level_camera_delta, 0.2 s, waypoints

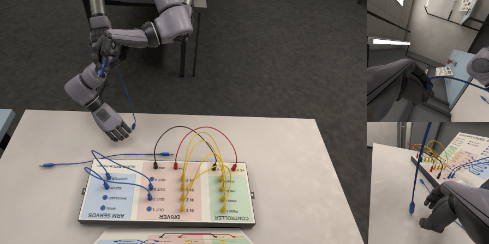R -196 789 567, 25 95 17, 65 -4 -76, 31, tips 15 23 124, 23 70 125, 5 70 125, -13 70 122, -33 71 110. L -195 451 530, -53 68 -51, 83 53 -16, 5, tips 15 -37 124, 21 -57 125, 5 -56 125, -12 -43 55, -28 -40 51. Base. Camera 839, 3 79 61, 100 -4 0

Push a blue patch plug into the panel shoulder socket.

R516505510500501500499t500500500i500501501m500500500r500500500l500501500 L500500500500500500495t504477490i499515494m500511494r500501501l500500500
